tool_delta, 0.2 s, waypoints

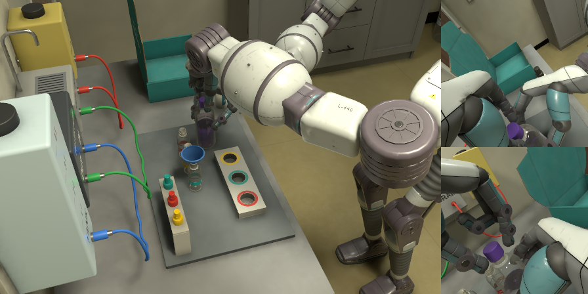R -53 804 995, -53 49 -69, -79 -1 61, 46, tips 21 24 153, 30 91 155, 6 91 154. L -57 736 992, -2 100 -1, 35 0 -94, 17, tips 21 -31 153, 23 -84 155, 9 -54 89. Base. Camera 901, -1 67 74, 100 2 0

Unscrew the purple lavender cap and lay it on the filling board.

R498503501518500489486t501535490i499476494m501489498 L499497502501501585499t500500500i500499500m500500504 B500500500
